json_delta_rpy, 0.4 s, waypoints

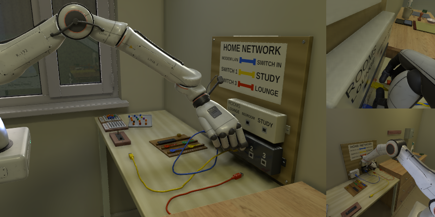R 850 -197 78, 44 4 -90, -3 -100 -6, 5, tips 23 48 154, 25 84 157, 9 64 89, -14 61 79, -31 59 72. Base. Camera 261 -917 462, 38 89 -26, 92 -40 0

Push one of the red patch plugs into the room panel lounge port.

{"arm": {"position": {"x": -33.5, "y": -33.6, "z": 11.9}, "rotation": {"roll": -2.0, "pitch": -1.2, "yaw": 6.1}, "grip": 0.10, "thumb": {"thumb_x": 1.1, "thumb_y": -6.6, "thumb_z": 0.2}, "index": {"index_x": -1.0, "index_y": 6.7, "index_z": -0.7}, "middle": {"middle_x": 0.0, "middle_y": -2.6, "middle_z": 13.9}, "ring": {"ring_x": 0.1, "ring_y": -4.3, "ring_z": 9.3}, "little": {"little_x": 1.2, "little_y": -2.9, "little_z": 8.5}}, "base": {"forward": 0.2, "left": -0.1, "turn_left": 0.0}}
